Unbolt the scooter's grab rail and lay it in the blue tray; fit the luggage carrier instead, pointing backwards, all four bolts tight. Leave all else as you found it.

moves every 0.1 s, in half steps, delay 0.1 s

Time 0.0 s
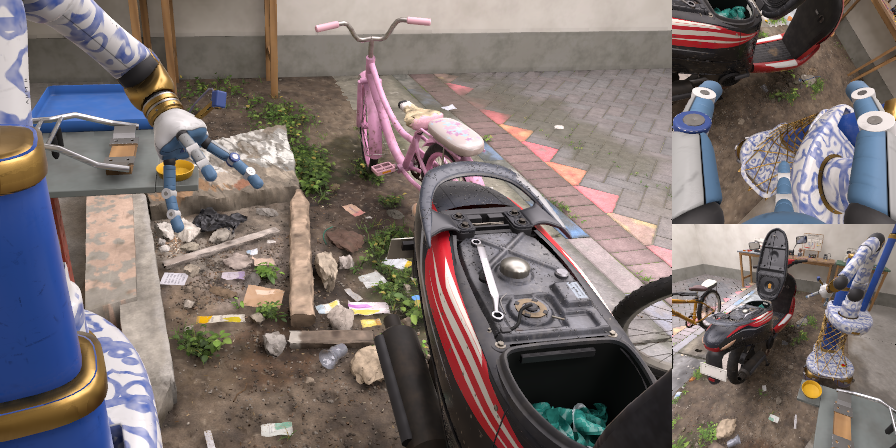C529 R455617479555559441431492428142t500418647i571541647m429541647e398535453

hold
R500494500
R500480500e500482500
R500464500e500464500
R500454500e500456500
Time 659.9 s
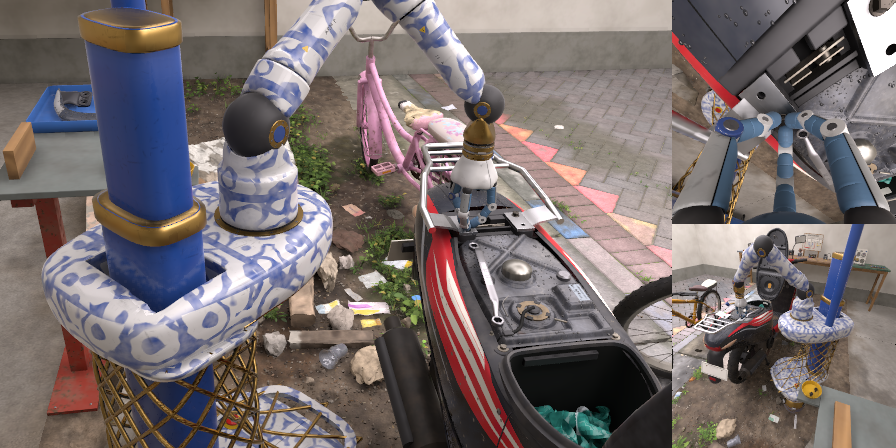C529 R572664547500600500534500406006t500488645i507506644m492507645e512549563

R496506501500548500500t501502500i502501502m500493499
Rt500498501i502497500m503499499
Rt500499501i500496499m504500499
Rt500501500i498495498m506499498
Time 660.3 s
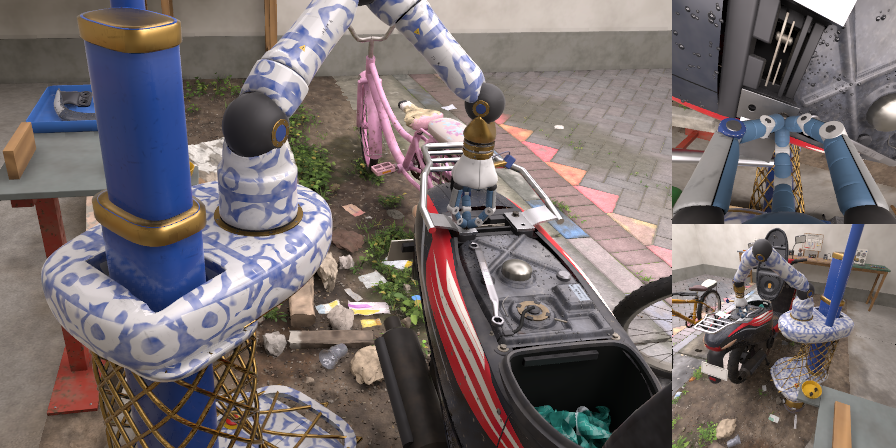C529 R571664547500600500502500400002t500491643i505506643m491503644e511551566

R501500502500500500500t500502500i497495498m507498497
Rt500503499i495494497m508497496
R500502500i494494496m509496495
Rt500504498i493494495m510496494
R500500500500500500500
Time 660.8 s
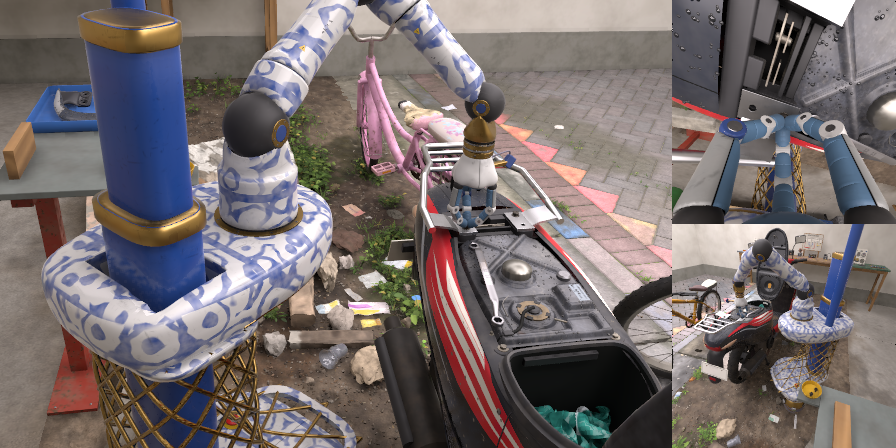C529 R571663547500600500501500400000t500492643i506505644m491503644e510550566

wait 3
Rt500503498
Rt500500499i497496498m506498497
Rt500493502i505501501m498503500
Rt500489503i510504502m493506502
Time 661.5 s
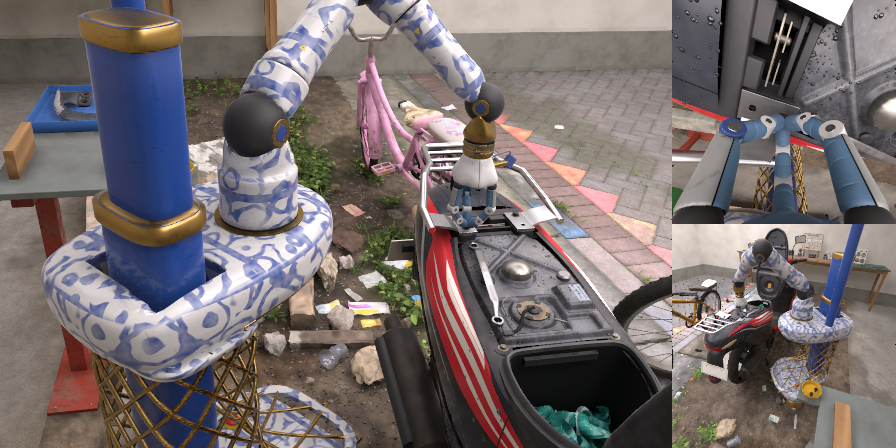C529 R571663547500600500500500400001t500492643i506505644m491503644e510550566

Rt500490503i511505503m492507503
Ri507504502m493504502
Rt500498501m497502501
R498498501500498500500
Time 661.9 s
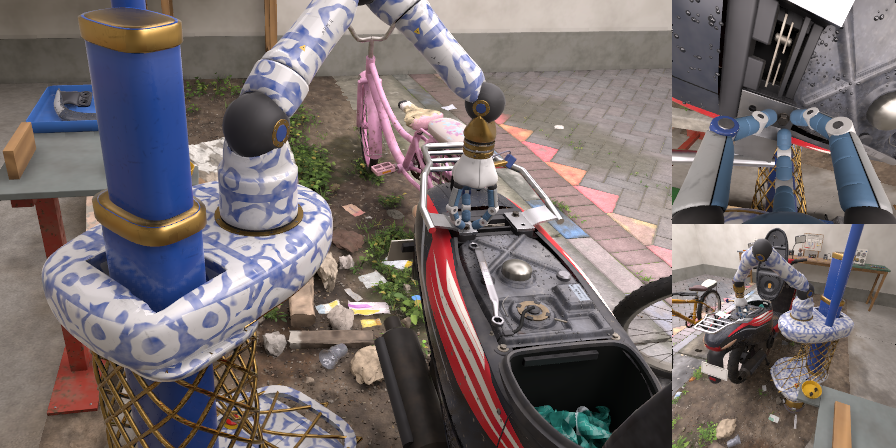C529 R572663547500600500500500400021t500481646i516509646m484509646e511550566

R498496501500496500500
R498486501
R498474501498496501500
R498470504500478500500
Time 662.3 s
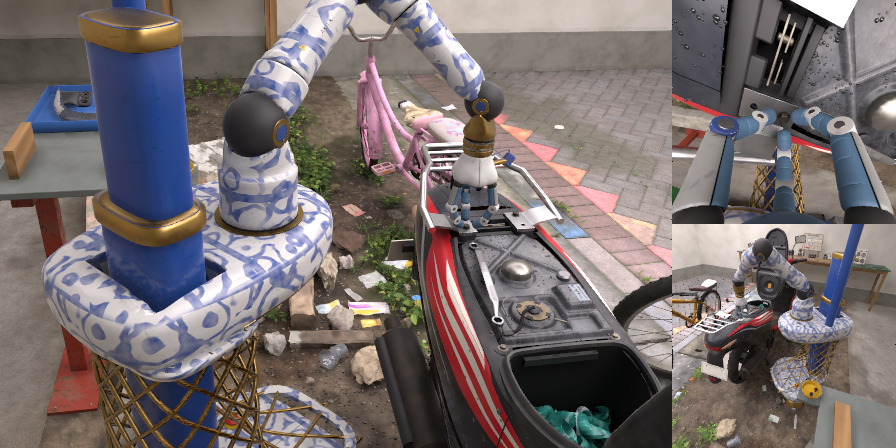C529 R571661548500600500502500400022t500481647i516510646m484510646e509549565

R498468507500458500500t500501500
R495452512500446494500t500504498i496497498m504497498
R490434522504442486500t500501500i500499500m501499500
R480422535506440479500
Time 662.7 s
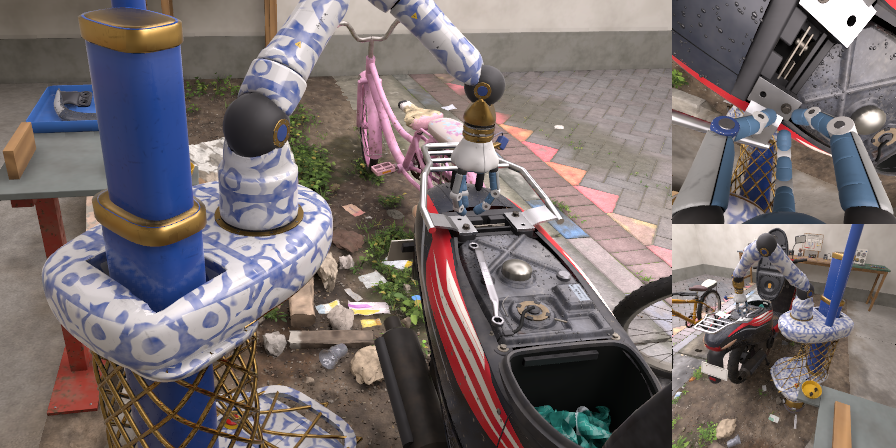C529 R571652550504600501534500406018t500483646i515508646m485509646e502539559

R475422548506440474500
R467434566506438471500
R460450579506436471500
R450470591506436471500
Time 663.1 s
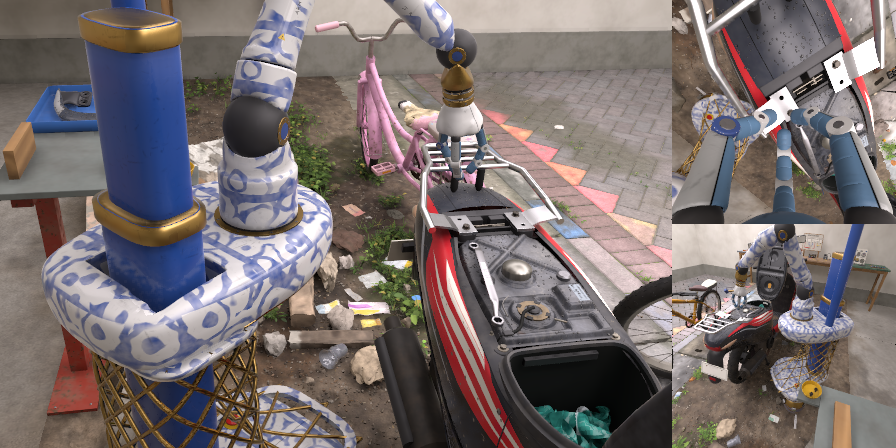C529 R565637562521597512572492431020t500482647i516508646m485509646e485526546

R441484596505436472500
R433490597504434470500
R427492595502432472500
R418492589499432474500
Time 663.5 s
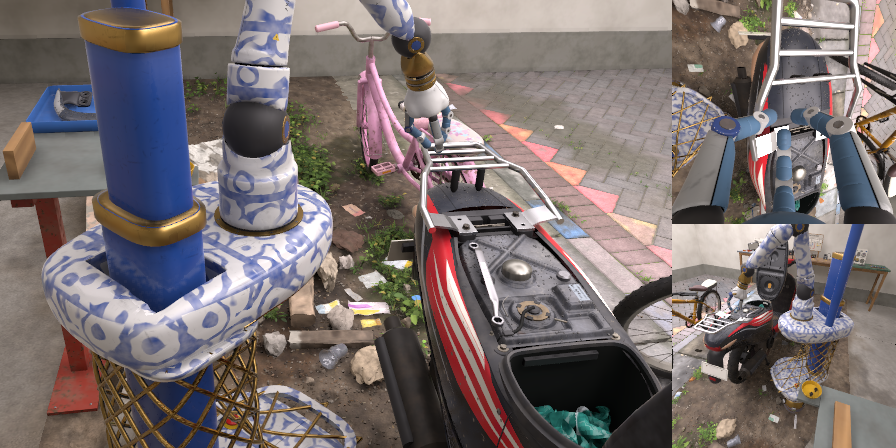C529 R552633583533590528593475472020t500482647i516508646m485509646e478522536

R413494583496432477500
R410494576491432481500
R406496571487432482500
R402496567487432482500
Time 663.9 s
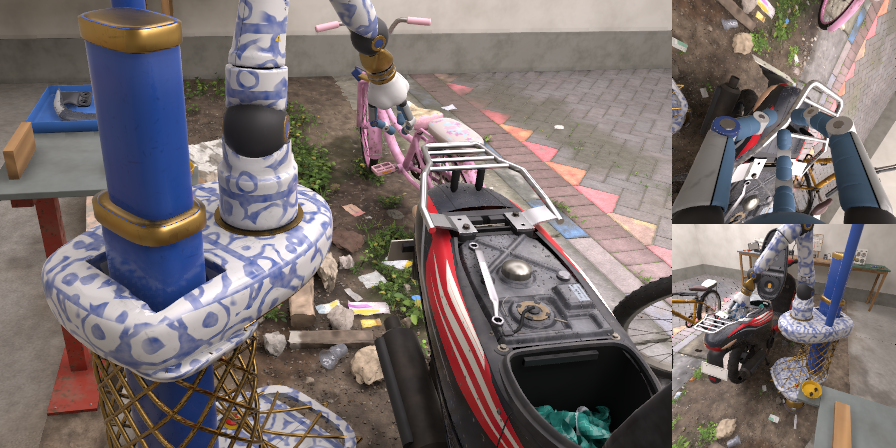C529 R530632604530587540586457529020t500482647i516508646m485509646e474521534

R398496559489432481500
R393496553489430481500
R390498547490430479500
R389500540491432481500
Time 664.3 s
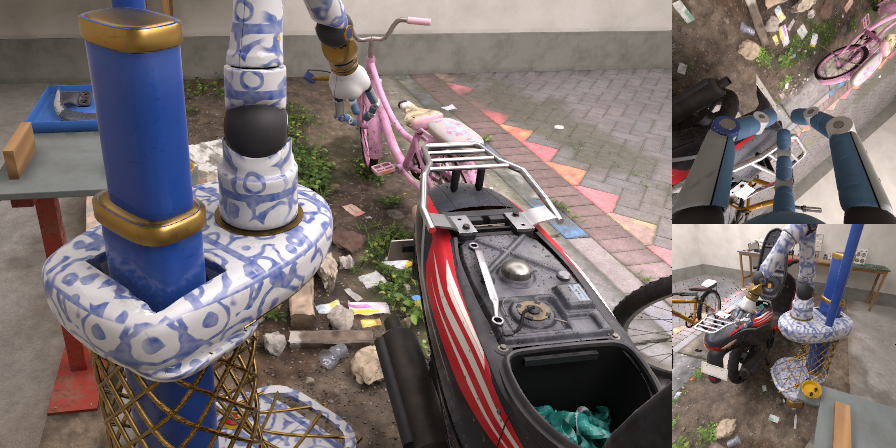C529 R508632616521586546552451570020t500482647i516508646m485509646e470521535

R384500534493430480500
R380500527493430480500
R379502520494430478500
R381504513496432480500
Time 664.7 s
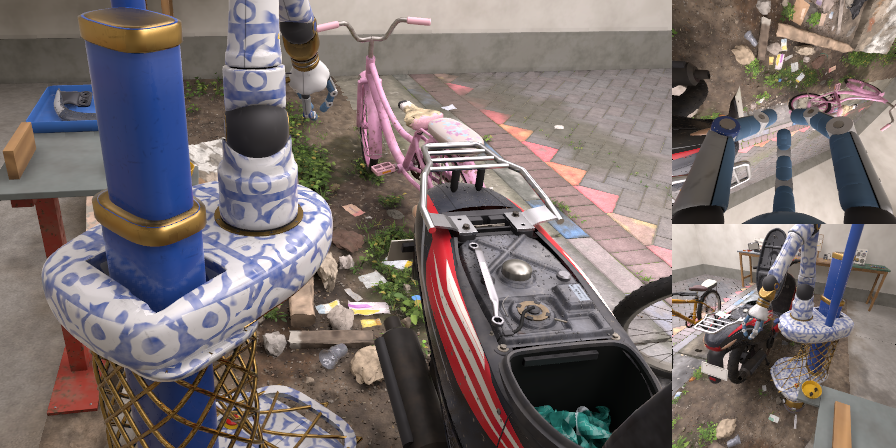C529 R485632622511587549507450586020t500482647i516508646m485509646e466521535

R382504507496434480500
R381504500493432480500
R380506493490432479500
R382508486484434482500e479506513
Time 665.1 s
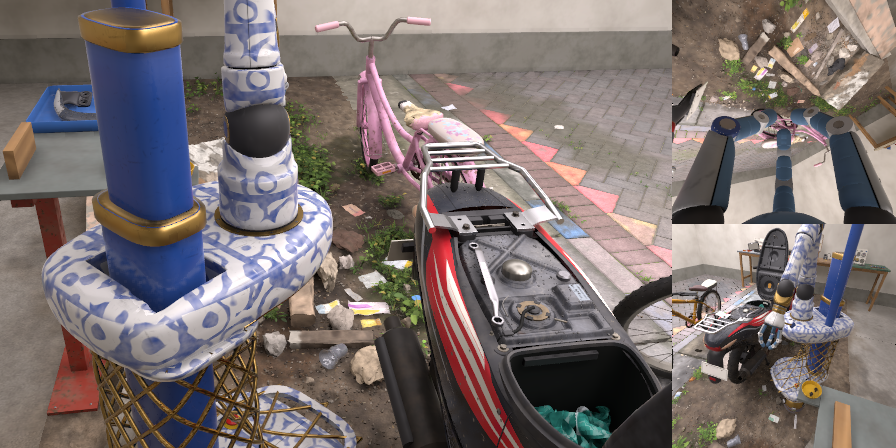C529 R459633623501588548456458579020t500482647i516508646m485509646e462521536

R381508482480432483500e477508520
R382510480477432483500
R385512480476434484500
R392520485476436484500
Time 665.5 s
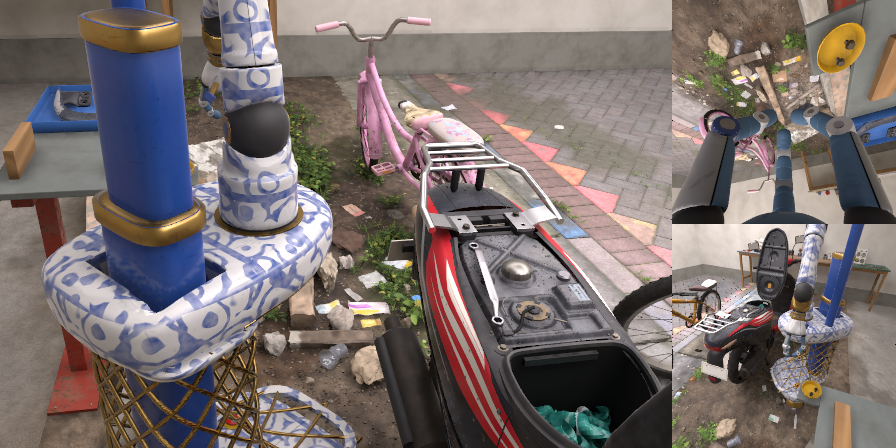C529 R433635619494594532417477551020t500482647i516508646m485509646e456524542

R403530492476436484500
R419542498473438484500
R432556504471438485500
R447566512478440490500
